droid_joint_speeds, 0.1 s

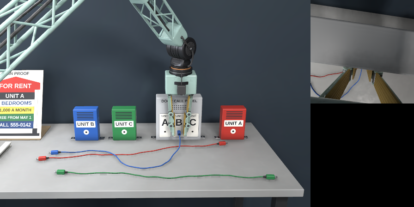R joints 8 49 84 3 45 -45, 933 -115 64, 4 3 -100, 57 -82 0, 34. Torso joints 23. Base. Camera -195 -756 584, 79 53 -30, 56 -83 0

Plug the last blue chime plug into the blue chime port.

[-0.03, -0.30, 0.45, -0.01, -0.12, -0.23, 0.81, 0.000, 0.000, 0.001, -0.01]
